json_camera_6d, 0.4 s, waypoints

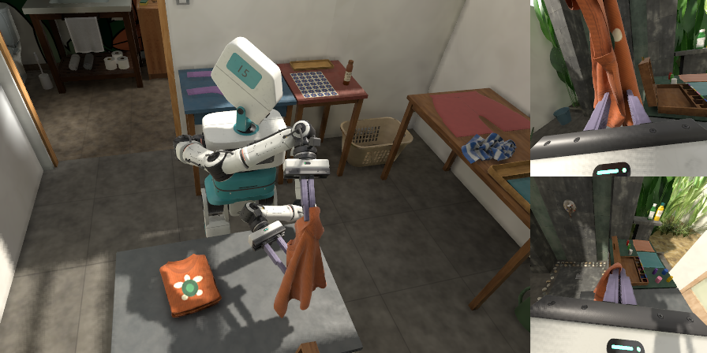R 124 114 1013, 3 96 -28, -100 0 -9, 3. L 84 302 1204, 55 64 -53, -83 35 -44, 38. Base. Camera 2069, 6 -73 -68
{"right": {"position": [0.124, 0.114, 1.013], "rotation": [0.085, -0.285, -0.955, -0.996, 0.003, -0.090], "gripper": 0.003}, "left": {"position": [0.084, 0.302, 1.204], "rotation": [0.095, -0.683, -0.724, -0.830, 0.348, -0.437], "gripper": 0.038}, "base": [0.000, 0.000, 0.000]}

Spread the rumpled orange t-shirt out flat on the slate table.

{"right": {"position": [0.124, 0.114, 1.012], "rotation": [0.085, -0.286, -0.954, -0.996, 0.003, -0.090], "gripper": 0.005}, "left": {"position": [0.083, 0.300, 1.205], "rotation": [0.094, -0.684, -0.723, -0.830, 0.347, -0.436], "gripper": 0.000}, "base": [0.000, 0.000, 0.000]}
